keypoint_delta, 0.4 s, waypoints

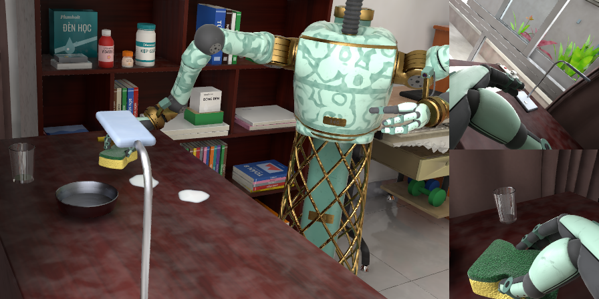R -226 495 1310, -22 67 -71, -96 -3 26, 39, tips 13 13 105, 18 63 106, 3 65 106. L 338 288 1067, -99 15 -1, -1 -2 100, 81, tips 13 10 103, 18 -89 104, 3 -89 105. Camera 567, 3 34 94, 100 -9 0

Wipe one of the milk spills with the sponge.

R500504500485499504514499497t500507499i500498500m500496499 L500500500500500500500500500
